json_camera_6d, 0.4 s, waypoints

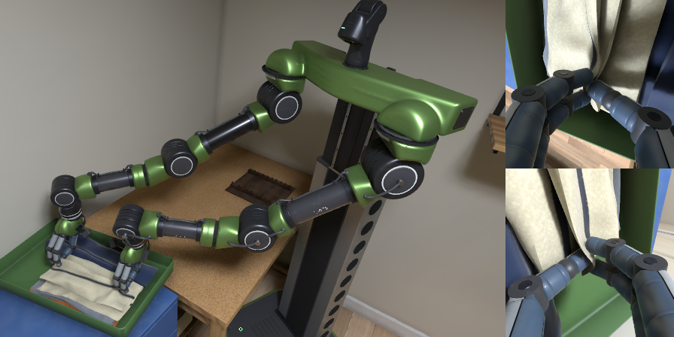R -609 288 1057, -30 95 -5, -22 -12 -97, 0, tips 0 -7 146, 12 5 147, -12 5 146. L -382 350 1008, -31 94 14, 27 -5 96, 0, tips 0 7 146, 12 -5 147, -12 -5 147. Base. Camera 939, 13 -84 -52
{"right": {"position": [-0.609, 0.288, 1.057], "rotation": [0.928, 0.284, -0.242, -0.216, -0.120, -0.969], "gripper": 0.000, "thumb": [0.000, -0.007, 0.146], "index": [0.012, 0.005, 0.147], "middle": [-0.012, 0.005, 0.146]}, "left": {"position": [-0.382, 0.350, 1.008], "rotation": [-0.910, -0.339, 0.237, 0.270, -0.053, 0.961], "gripper": 0.000, "thumb": [0.000, 0.007, 0.146], "index": [0.012, -0.005, 0.147], "middle": [-0.012, -0.005, 0.147]}, "base": [0.000, 0.000, 0.000]}

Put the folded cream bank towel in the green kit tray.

{"right": {"position": [-0.609, 0.288, 1.059], "rotation": [0.927, 0.286, -0.240, -0.218, -0.108, -0.970], "gripper": 0.000, "thumb": [0.000, 0.017, 0.132], "index": [0.012, -0.015, 0.137], "middle": [-0.012, -0.013, 0.137]}, "left": {"position": [-0.382, 0.351, 1.011], "rotation": [-0.910, -0.345, 0.232, 0.272, -0.072, 0.960], "gripper": 0.000, "thumb": [0.000, -0.017, 0.132], "index": [0.012, 0.014, 0.137], "middle": [-0.012, 0.015, 0.136]}, "base": [0.000, 0.000, 0.000]}
